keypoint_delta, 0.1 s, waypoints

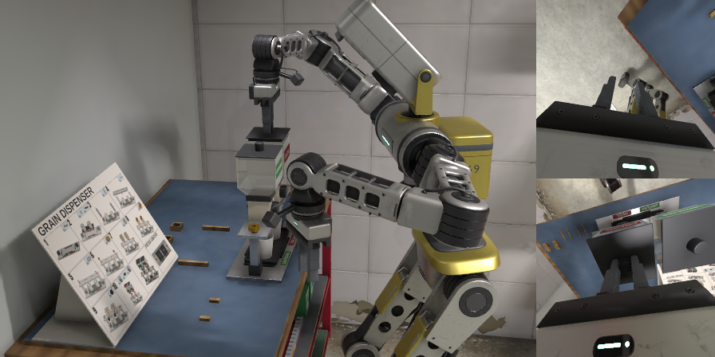R -14 506 1742, 0 100 0, -20 0 -98, 20. L 61 650 1219, 0 100 0, -34 0 94, 34. Base. Camera 1628, -1 35 94, 100 3 0

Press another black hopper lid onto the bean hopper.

R500507500496499480504499520 L501499501499501500498501499 B500500500
